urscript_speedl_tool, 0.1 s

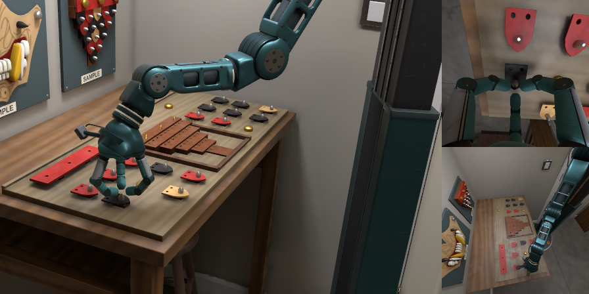R -166 559 1033, 0 100 0, 75 0 67, 19, tips 0 -18 137, 15 9 136, -15 9 136. Base. Camera 601, 3 39 92, 100 -7 0

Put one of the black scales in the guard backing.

speedl(in_tool([-0.003, -0.003, 0.047, 0.00, 0.00, 0.00]), a=5)
rq_move(223)
set_thumb([0.000, 0.000, 0.000])
set_index([0.000, 0.000, 0.000])
set_middle([0.000, 0.000, 0.000])
set_base([0.000, 0.000, 0.00])
